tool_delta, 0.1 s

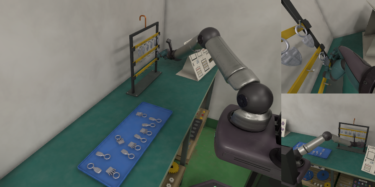R 121 542 1384, -77 44 46, 49 -4 87, 15, tips 17 26 106, 17 68 107, 7 45 63, -10 43 56, -22 42 50. Base. Camera 1496, -1 54 84, 100 1 0

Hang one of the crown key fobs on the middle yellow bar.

R499500500500500500499t500499501i500500500m500500500r500500500l501500500 B500500500
